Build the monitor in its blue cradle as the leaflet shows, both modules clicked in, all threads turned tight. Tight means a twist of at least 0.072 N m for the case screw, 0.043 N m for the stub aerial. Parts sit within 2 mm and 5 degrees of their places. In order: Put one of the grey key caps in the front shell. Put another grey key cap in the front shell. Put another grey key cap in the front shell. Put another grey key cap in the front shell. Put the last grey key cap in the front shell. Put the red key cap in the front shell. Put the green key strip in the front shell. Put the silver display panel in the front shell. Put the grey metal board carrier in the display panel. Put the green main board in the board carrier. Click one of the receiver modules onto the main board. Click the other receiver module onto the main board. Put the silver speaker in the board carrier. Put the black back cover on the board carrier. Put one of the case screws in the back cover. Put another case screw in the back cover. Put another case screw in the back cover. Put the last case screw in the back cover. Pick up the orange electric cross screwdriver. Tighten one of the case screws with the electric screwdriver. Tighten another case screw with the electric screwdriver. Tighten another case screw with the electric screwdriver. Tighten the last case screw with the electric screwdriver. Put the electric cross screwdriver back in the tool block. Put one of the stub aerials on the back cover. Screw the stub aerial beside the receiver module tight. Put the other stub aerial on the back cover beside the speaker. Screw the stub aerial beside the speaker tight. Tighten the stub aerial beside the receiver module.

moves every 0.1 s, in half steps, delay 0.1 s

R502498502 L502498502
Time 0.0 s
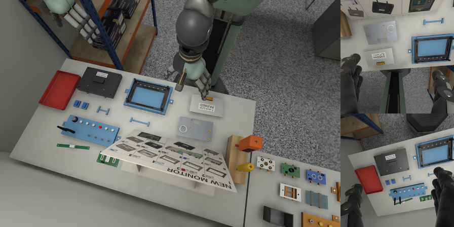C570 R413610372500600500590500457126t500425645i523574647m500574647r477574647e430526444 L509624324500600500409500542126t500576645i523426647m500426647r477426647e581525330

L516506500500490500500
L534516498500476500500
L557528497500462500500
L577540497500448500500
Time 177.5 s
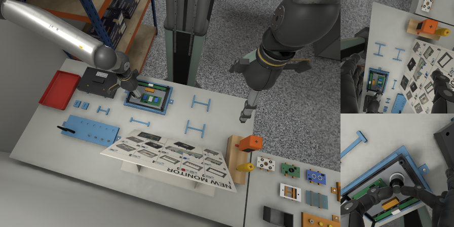C570 R450683345499600500431500572012t500484629i523589639m500513630r477590639e388573358 L546604304500600500491500400126t500576645i523426647m500426647r477426647e613510319

hold
hold
hold
R500504502
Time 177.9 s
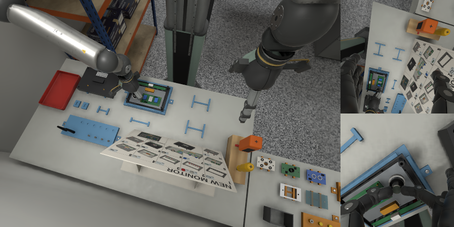C570 R450684345500600500431500572012t500484629i523589639m500513630r477590639e388573358 L545603304500600500491500400126t500576645i523426647m500426647r477426647e613510319

R498508502
R498508502
R498506502
R500506502
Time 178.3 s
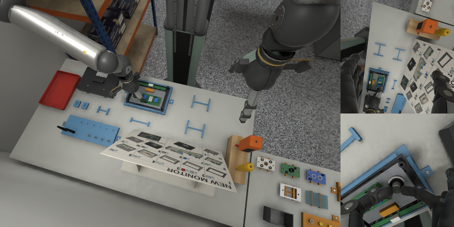C570 R450686345500600500431500572012t500484629i523589639m500513630r477590639e388574359 L545604304500600500491500400126t500576645i523426647m500426647r477426647e613510319

R500504502
R500504502
R498506502
hold
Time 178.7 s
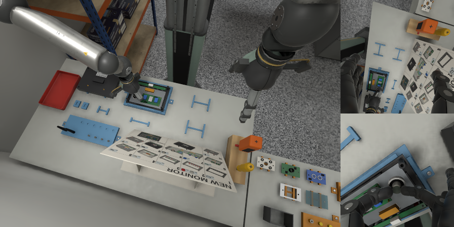C570 R450687345500600500431500572012t500484629i523589639m500513630r477590639e389575359 L546603304500600500491500400126t500576645i523426647m500426647r477426647e613510319

hold
Rt500502499m500497499r500504497
Rt500501500m500499500r500501499
Rt500499500m500501500r500501500
hold
Rt500498500m500502500
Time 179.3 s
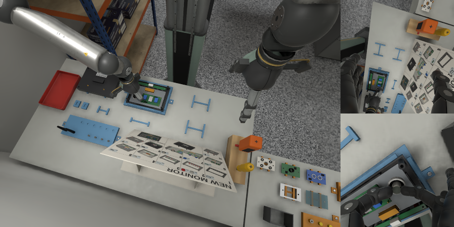C570 R450688345500600500431500572013t500483629i523589639m500514630r477590640e389575359 L546604304500600500491500400126t500576645i523426647m500426647r477426647e613510319

Rr500501500
Rt500497500m500503500r500498501
Rt500498500i500505496m500503500r500505497
Ri500509494r500509493
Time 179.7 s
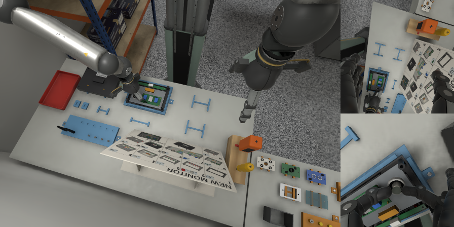C570 R450688345500600500431500572018t500481629i523592637m500517630r477590640e389575359 L545603304500600500491500400126t500576645i523426647m500426647r477426647e613510319

Ri500509493r500509493
R500496502i500507494m500501500r500505496
R500484502i500505496r500504497
R500476502r500505496
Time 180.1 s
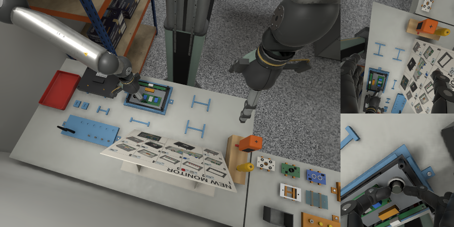C570 R450685345500600500431500572020t500480629i523602630m500518630r477595636e388574359 L545603304500600500491500400126t500576645i523426647m500426647r477426647e613510319

R498482502r500504497
Rr500504497
Rr500504497
Rr500504496
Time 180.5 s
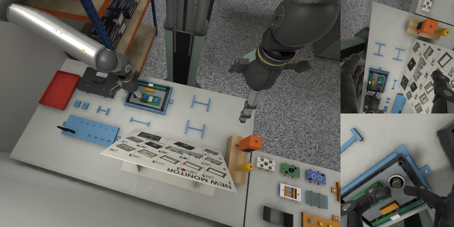C570 R450684345500600500431500572020t500480629i523602629m500518630r477599633e388573359 L545603304500600500491500400126t500576645i523426647m500426647r477426647e613510319

R497498503500502500500t500498500m500502500r500504496 L499502504t500498500i500502500m500502500r500502500
R480498511500512500500t500495500m500505500 L498518509500502500500t500495500i500505500m500505500r500505500
R460496521500526500500t500494500m500506500 L497538513500506500500t500492500i500508500m500508500r500508500
R438494533500538500500 L494560518500510500500t500490500i500510500m500510500r500510500
